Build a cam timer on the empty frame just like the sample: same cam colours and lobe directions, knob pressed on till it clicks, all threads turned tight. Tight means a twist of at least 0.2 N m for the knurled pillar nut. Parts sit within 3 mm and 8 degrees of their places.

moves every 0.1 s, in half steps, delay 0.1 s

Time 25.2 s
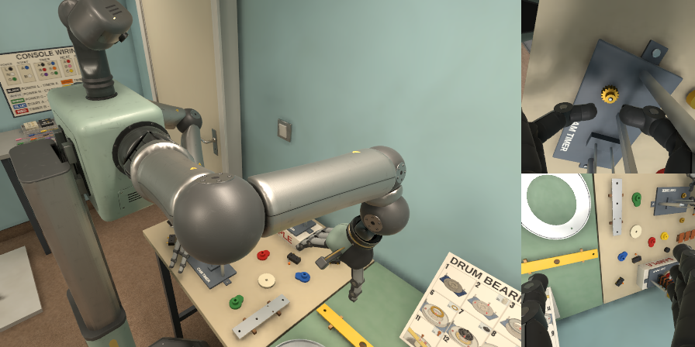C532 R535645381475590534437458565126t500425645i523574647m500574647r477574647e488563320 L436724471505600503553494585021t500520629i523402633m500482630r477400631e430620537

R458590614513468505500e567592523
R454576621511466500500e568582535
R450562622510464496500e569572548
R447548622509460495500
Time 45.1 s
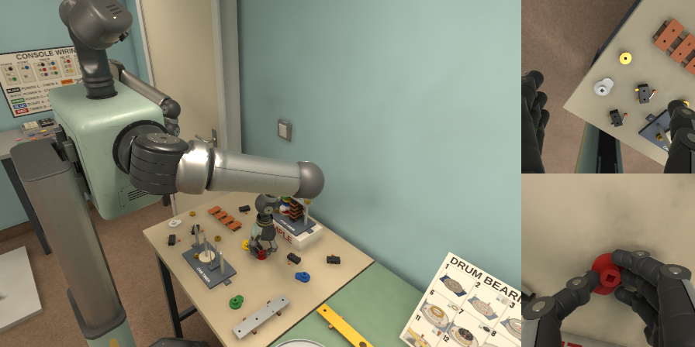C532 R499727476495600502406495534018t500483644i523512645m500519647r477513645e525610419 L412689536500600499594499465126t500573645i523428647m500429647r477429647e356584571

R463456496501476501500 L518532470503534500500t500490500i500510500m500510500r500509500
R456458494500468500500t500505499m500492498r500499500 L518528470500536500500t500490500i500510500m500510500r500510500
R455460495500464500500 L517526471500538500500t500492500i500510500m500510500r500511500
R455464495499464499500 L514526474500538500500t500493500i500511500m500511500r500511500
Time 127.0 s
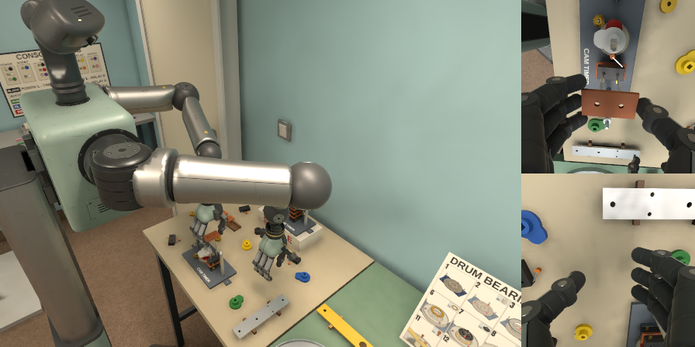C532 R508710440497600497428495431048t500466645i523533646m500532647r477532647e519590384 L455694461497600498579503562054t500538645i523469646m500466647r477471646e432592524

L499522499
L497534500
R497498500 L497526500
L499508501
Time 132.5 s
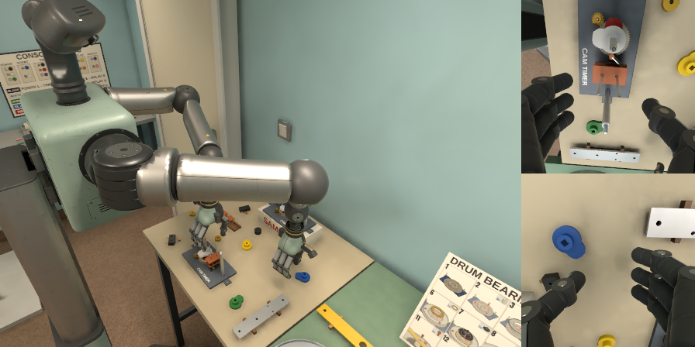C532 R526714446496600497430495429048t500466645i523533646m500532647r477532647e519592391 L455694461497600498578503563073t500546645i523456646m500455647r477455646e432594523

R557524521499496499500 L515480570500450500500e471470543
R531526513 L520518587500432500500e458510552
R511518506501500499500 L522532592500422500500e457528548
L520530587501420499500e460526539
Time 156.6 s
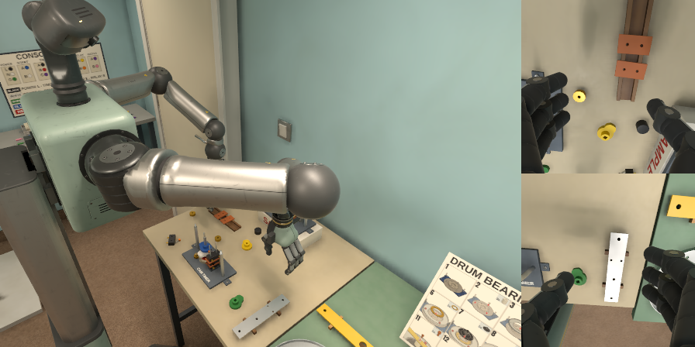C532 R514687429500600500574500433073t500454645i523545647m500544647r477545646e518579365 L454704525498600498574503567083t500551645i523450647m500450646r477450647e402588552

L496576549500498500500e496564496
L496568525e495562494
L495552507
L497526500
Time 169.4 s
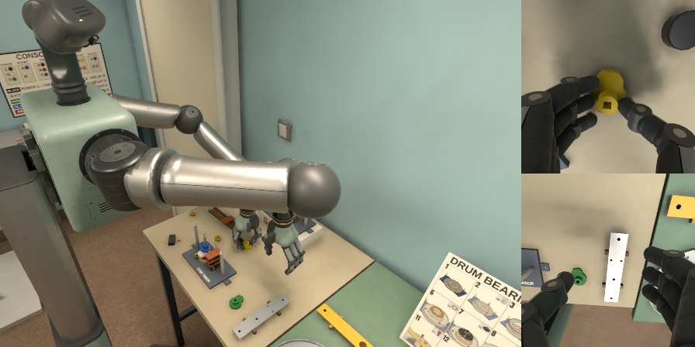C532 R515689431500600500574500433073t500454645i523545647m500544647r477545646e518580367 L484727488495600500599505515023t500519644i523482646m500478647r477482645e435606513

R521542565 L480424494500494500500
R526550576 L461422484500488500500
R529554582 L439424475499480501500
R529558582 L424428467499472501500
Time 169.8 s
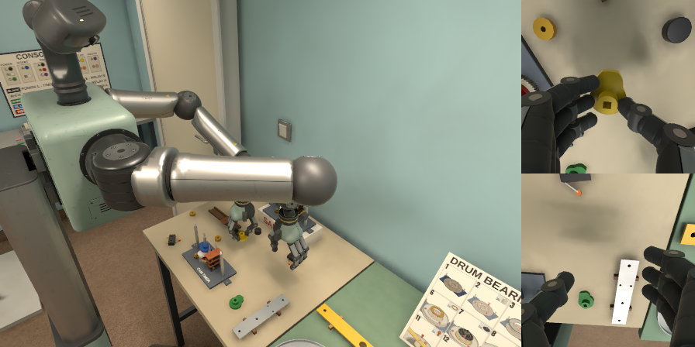C532 R521700447500600500574500433073t500454645i523545647m500544647r477545646e520586385 L476711484495600499597505524023t500519644i523482646m500478647r477482645e432596523

R529558582 L418432464500466500500
R531556581500502500500 L419434463499464501500
R529554576 L419434463499464501500
R525552569500500497500 L421436464499466501500
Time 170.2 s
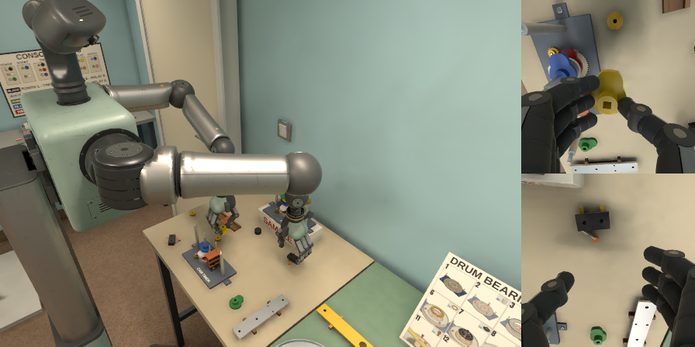C532 R528713465499600499574501432073t500454645i523545647m500544647r477545646e516596406 L459696477496600498587505549023t500519644i523482646m500478647r477482645e425591533

R516548547 L429448467499472501500e489464515
R509540527 L439464472500480503500e501466501
R502520509e486516526 L464502481500490503500e503496497
R500504500 L486532491
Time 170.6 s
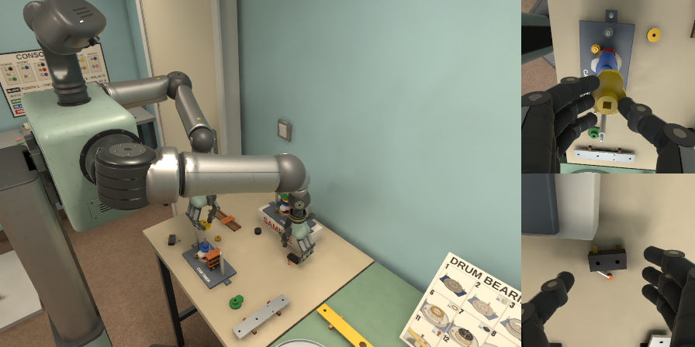C532 R530722472499600499574500433073t500454645i523545647m500544647r477545646e511603416 L447689471496600497579505562023t500519644i523482646m500478647r477482645e424586534

R500498500 L496530498
hold
L499500501
hold
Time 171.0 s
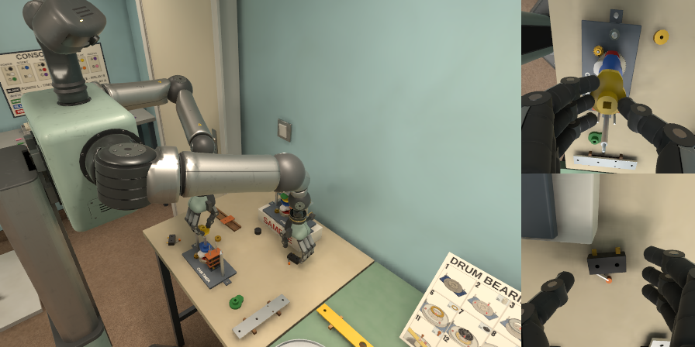C532 R530722472500600499574500433073t500454645i523545647m500544647r477545646e511603416 L447693471495600497579506562023t500519644i523482646m500478647r477482645e425589534

hold
hold
R497498497
R499498496 L499498499
hold
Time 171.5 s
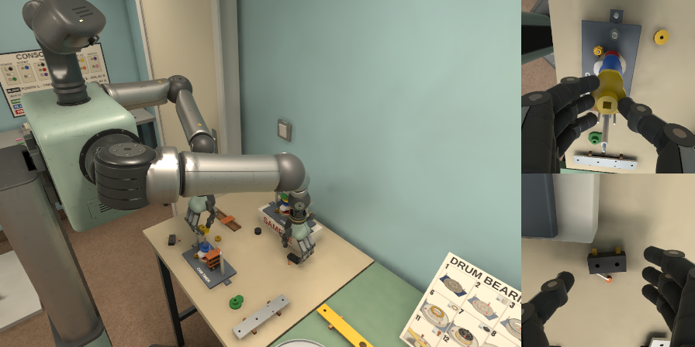C532 R530722472500600500574500433073t500454645i523545647m500544647r477545646e511602416 L447693471495600497579506562023t500519644i523482646m500478647r477482645e425589534

hold
hold
L497500500
L497504500
L497508500
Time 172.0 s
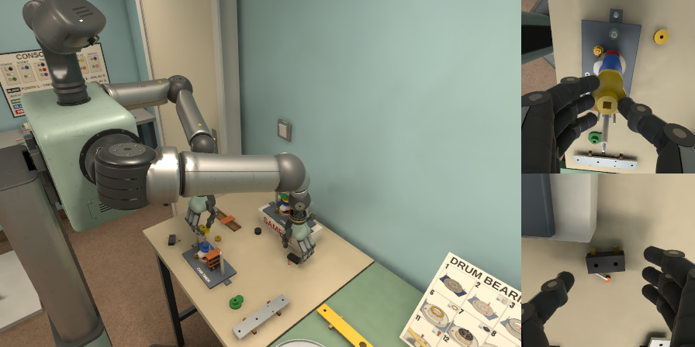C532 R531722472500600500574500433073t500454645i523545647m500544647r477545646e511602416 L447693471495600497579506562023t500519644i523482646m500478647r477482645e425589534

L497508500
L497508500
L497510500
L497510500
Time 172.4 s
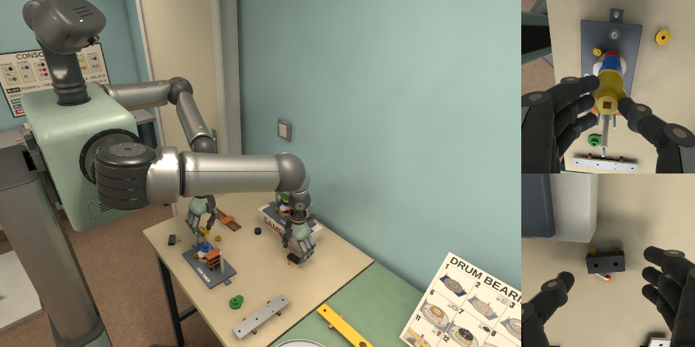C532 R531722472500600500574500433073t500454645i523545647m500544647r477545646e511602416 L447696471495600496579506562023t500519644i523482646m500478647r477482645e425591534

L497510500
L497510500
L497510500
L497510500
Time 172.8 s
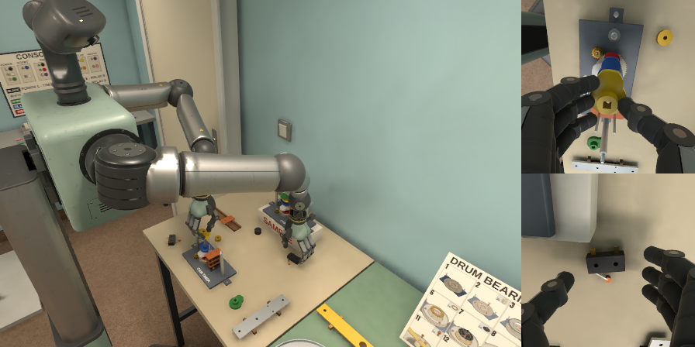C532 R531722472500600500574500433073t500454645i523545647m500544647r477545646e511602416 L447698471495600497579506562023t500519644i523482646m500478647r477482645e425592533

L497508500
L497508500
L499510499
L499508499
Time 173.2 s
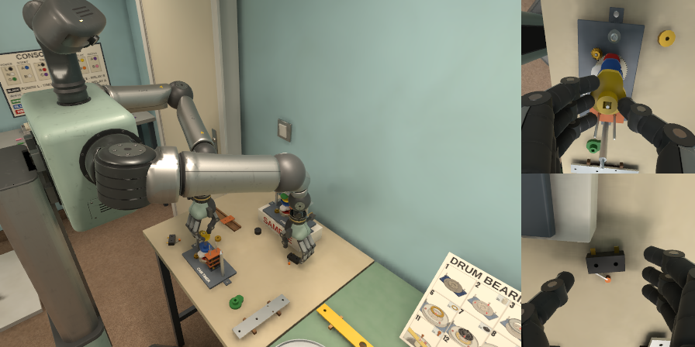C532 R531722472500600500574500433073t500454645i523545647m500544647r477545646e511602416 L447701471495600497579506562023t500519644i523482646m500478647r477482645e425594533

L497502500
hold
hold
L497508500
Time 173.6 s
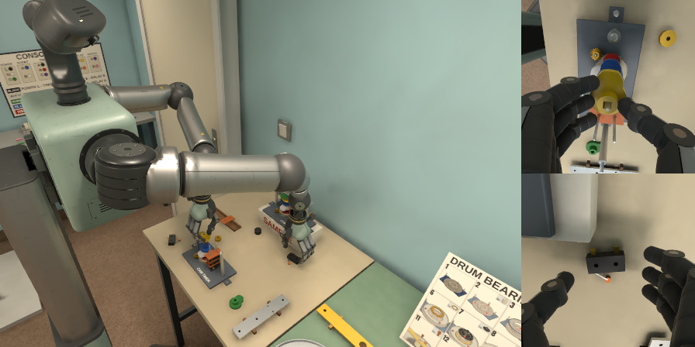C532 R531722472500600500574500433073t500454645i523545647m500544647r477545646e511602416 L447701471495600497579506562023t500519644i523482646m500478647r477482645e425594533

L497520500501498501500
L497528500
L497528500
L497522500
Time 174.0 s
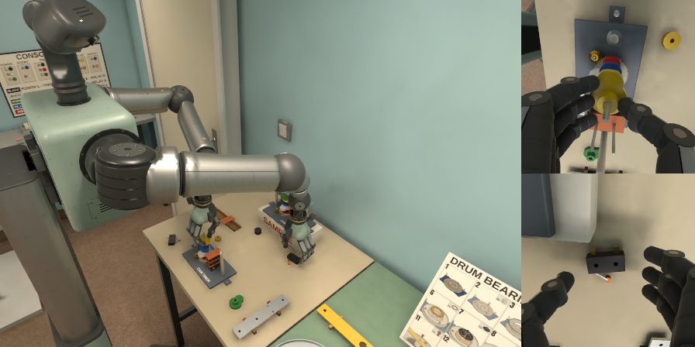C532 R531722472500600500574500433073t500454645i523545647m500544647r477545646e511602416 L447707471495600497578506562023t500519644i523482646m500478647r477482645e425598532

L497516500
L497508500
hold
hold
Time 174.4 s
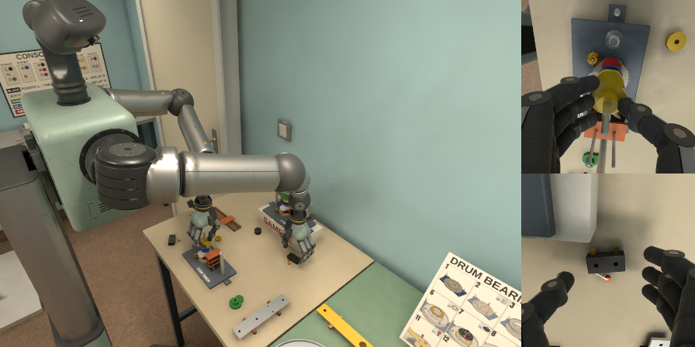C532 R531722472500600500574500433073t500454645i523545647m500544647r477545646e511602416 L447709471495600497578506562023t500519644i523482646m500478647r477482645e425600531

hold
R497520503t500503500i500497500m500497500r500496500 L497498500t500497499m500505498r500499500
R497542503501500499500t500506500i500493500m500494500r500493500 L497496500t500501500i500497500m500502499r500497500
R496540501t500510500i500490500m500490500r500490500 L497494500t500505501i500495501m500499500r500495501
R499524501t500511500i500488500m500489500r500489500 L499494499t500506501i500494501m500498500r500495501
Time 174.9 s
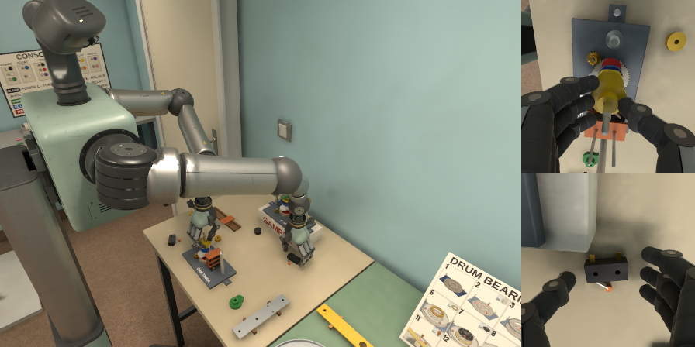C532 R530728472500600500574500433063t500458645i523539647m500539647r477539646e509607418 L447709471495600497578506562024t500520644i523480646m500479647r477480646e425599531

R497510500t500511500i500489500m500489500r500489500 L499490499t500506501
Rt500503499i500498500m500498499r500498500 L497486500
Rt500501500i500499500m500499500r500499500 L497478500
Rt500501500i500497500m500499500r500498500 L499472499
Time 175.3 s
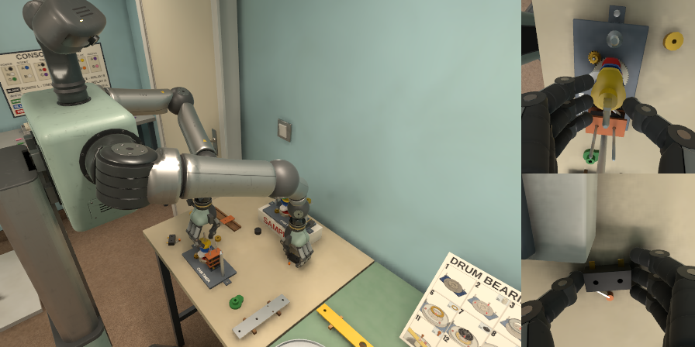C532 R530730472500600500574500433049t500466645i523532647m500532647r477532647e508609419 L447706471495600497578506562031t500525645i523476646m500476647r477476646e425598532

Rt500504500i500498500m500497500r500498500 L497472500
Rt500507498i500497499m500496499r500497499 L497474500
Rt500510498i500496499m500495499r500496499 L499482499
Rt500508498m500494499 L497494500
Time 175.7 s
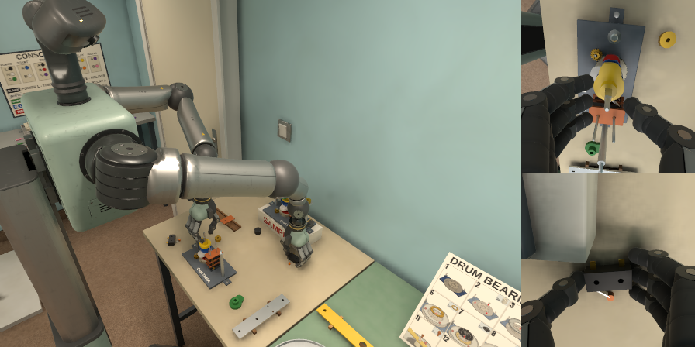C532 R530730472500600500574500433045t500469644i523528646m500532647r477529646e508609419 L447701471495600497578506562031t500526645i523476646m500476647r477476646e425594533

Rt500508499i500497500m500492499r500496500
Ri500497500m500490498
hold
Rt500506499m500492499
R496496498t500504499i500499500m500493499r500501500 L497494500t500502500i500498500m500498500r500498500e500490503
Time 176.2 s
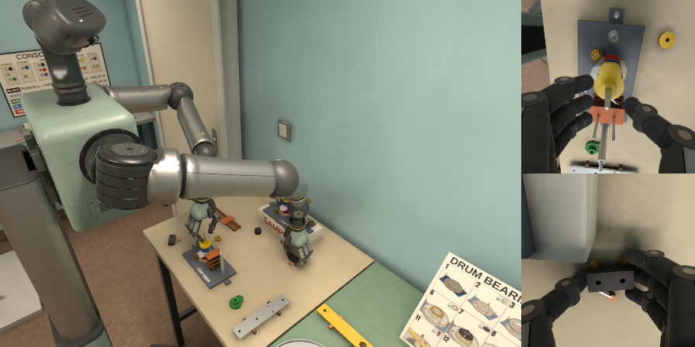C532 R530730472500600500574500433045t500470645i523525646m500532647r477525646e508609418 L447701471495600497578506562031t500526645i523476646m500476647r477476646e425594533

R483478496500508500500t500503499i500501500m500494499 L499476501t500506500i500494500m500494500r500494500e500480503
R465460494500516500500t500502499i500502500r500502500 L501458510t500509500i500491500m500491500r500491500e494468511
R448454491500526500500t500502500 L510464543t500511500i500489500m500489500r500489500
R435456489500534500500m500493499 L518482579500498500500t500512500i500488500m500488500r500488500
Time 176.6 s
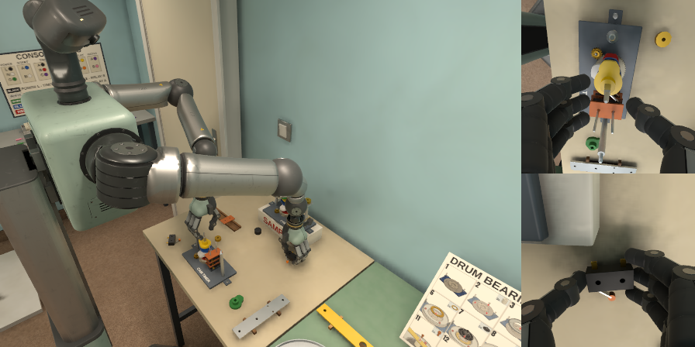C532 R526725472500600500568500427046t500469645i523526646m500532647r477526646e512604413 L447695473495600497578506562044t500531645i523470647m500470647r477470646e423589536

R435460492500538500500t500505499i500499500m500491499r500499500 L524494597499498499500t500512500i500488500m500488500r500488500
R439464493500538500500t500507499i500498500r500498500 L524500600500498497500t500513500i500488500m500488500r500488500
R442466493499538501500 L524508603501496499500t500512500i500489500m500489500r500489500
R447468492500538503500r500499500 L523514599501496499500t500509500
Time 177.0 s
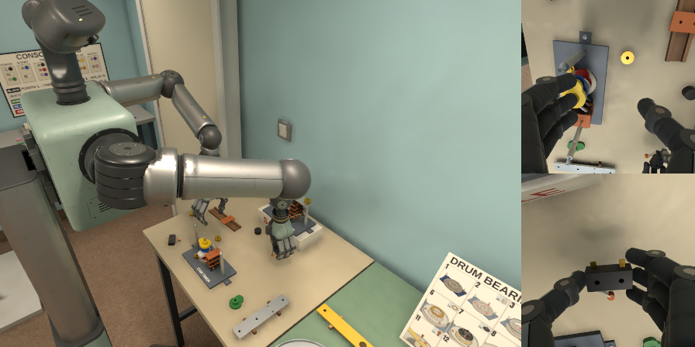C532 R512716470501600500544500410045t500469645i523526646m500532647r477526646e514602407 L453694494496600497577505564071t500545645i523456647m500456647r477456647e413586545

R448470491501538501500t500505499m500493499 L523522593500496497500e477500519
R448472491500538500500t500503499i500501500m500494499r500501500 L522532589500496497500e484506512
R449472492499538501500t500502500r500502501 L521548582501496499500e493524504
R449472492499538501500m500495499 L517562574501496499500
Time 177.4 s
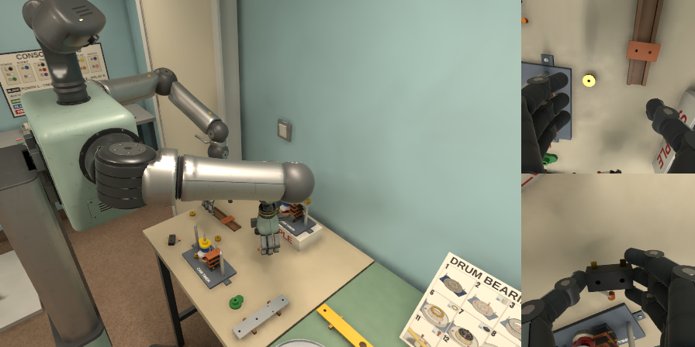C532 R501710468500600501517501401045t500469645i523526646m500532647r477525646e515602404 L459701515497600497575505566083t500551645i523451647m500451647r477451647e408588548

R452472492500538500500t500502500i500501500 L512572554
R452472492500538500500r500501500 L509576533503498497500
R451472491500538500500 L502566514
R449472489499536501500e498488515 L499548501
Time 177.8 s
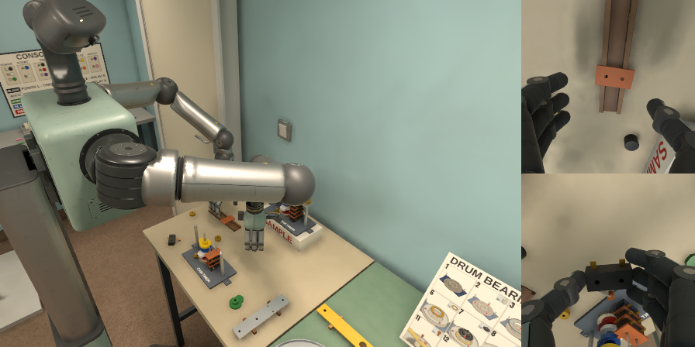C532 R491704467500600501488501401046t500468645i523527646m500532647r477527647e515602403 L462717526497600498574504567083t500551645i523451647m500451647r477451647e409598546

R448470491499538501500m500494499e499474523 L499526499
R449470492500538500500t500504499e499468525
R447472492500538500500r500499500e497470527
R445470493500538500500e494468532
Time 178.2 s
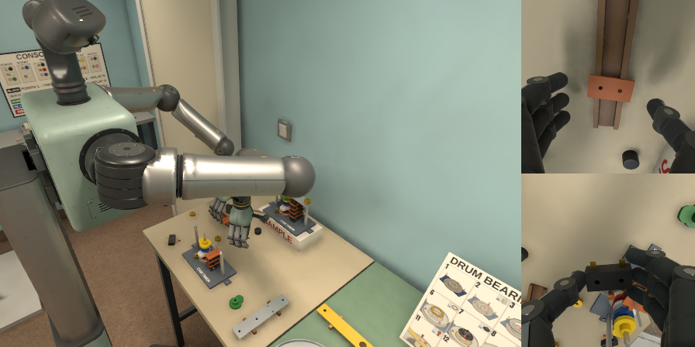C532 R480698465501600501460501408046t500468645i523527646m500532647r477527647e515596408 L462722526498600498574503567083t500551645i523451647m500451647r477451647e410600545

R445468491499538501500e491468535
R442466490499538501500e490466536
R437464487500538500500e487466539
R433466489500538500500e484462545
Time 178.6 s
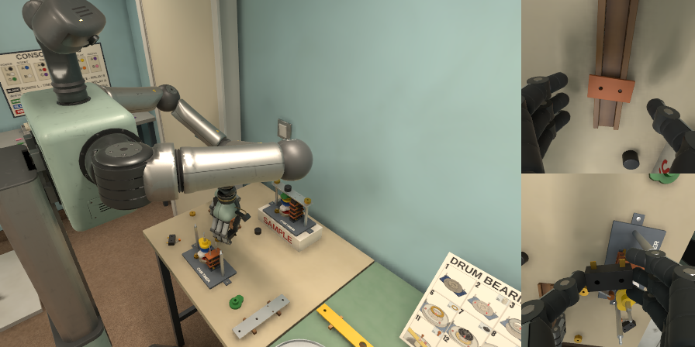C532 R468691463500600501436501424045t500469645i523527646m500532647r477527647e513588416 L462722526498600498574503567083t500551645i523451647m500451647r477451647e410600545

R442490490499530501500e483474543
R458518493499520501500e484502533
R476538495500510500500
R492546497
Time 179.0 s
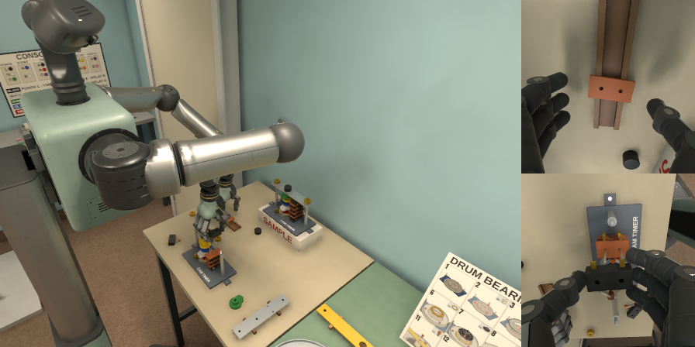C532 R457691462500600500422500438045t500469645i523527646m500532647r477527647e510588424 L462722526498600498574503567083t500551645i523451647m500451647r477451647e410601545

R500530497 L500498497
hold
hold
hold
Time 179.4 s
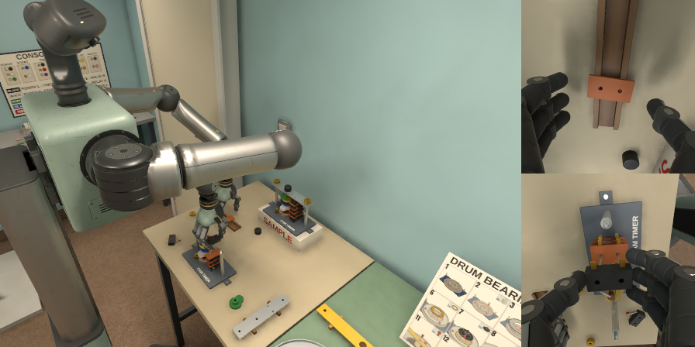C532 R457697462500600500422500438045t500469645i523527646m500532647r477527647e509591424 L462722526498600498574503567083t500551645i523451647m500451647r477451647e410600545

R499500499
R499502499
R497504497499500501500
R497506497
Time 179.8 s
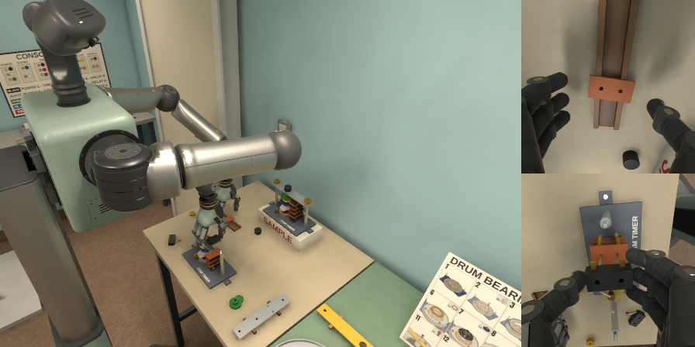C532 R457697461500600500422500438045t500469645i523527646m500532647r477527647e509591424 L462722526498600498574503567083t500551645i523451647m500451647r477451647e410601545

R497508497
R499508499
R499508499
R499506499
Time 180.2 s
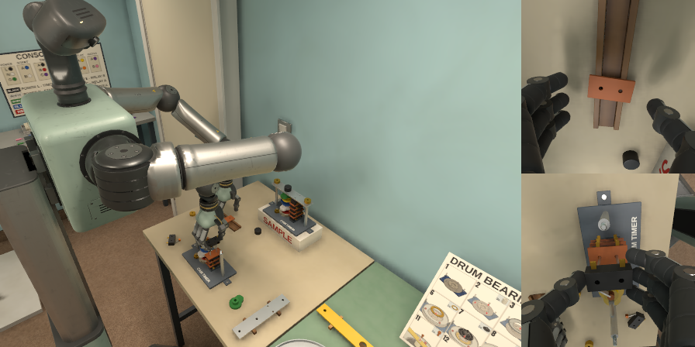C532 R456699461500600500422500438045t500469645i523527646m500532647r477527647e509593424 L462722526498600498574503567083t500551645i523451647m500451647r477451647e410601545

hold
hold
hold
R497512497
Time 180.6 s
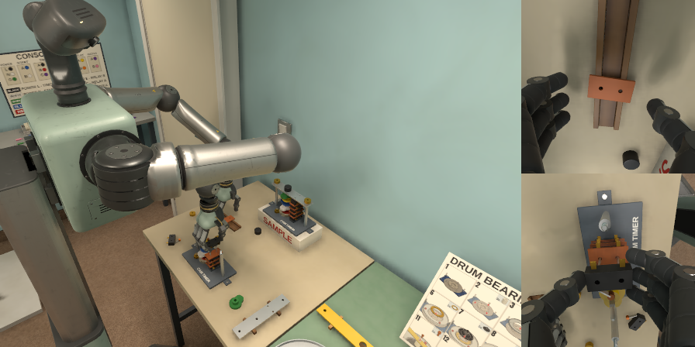C532 R456700461500600500422500438045t500469645i523527646m500532647r477527647e509593424 L462722526498600498574503567083t500551645i523451647m500451647r477451647e410601545

R497526497501502499500
R497534497
R499536499
R499530499
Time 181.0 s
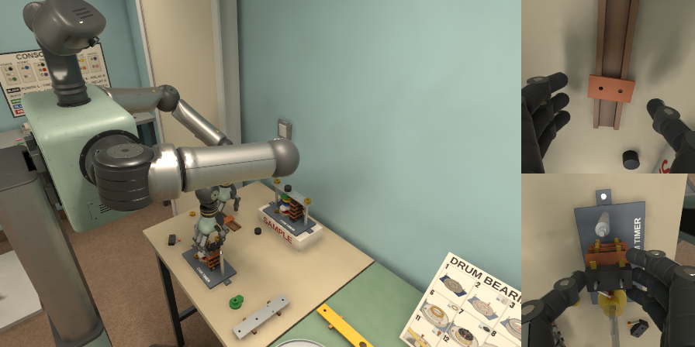C532 R456707461500600500421500438045t500468645i523527646m500531647r477527647e508598424 L462722526498600498574503567083t500551645i523451647m500451647r477451647e410601545

R499520499
R499510499
hold
hold
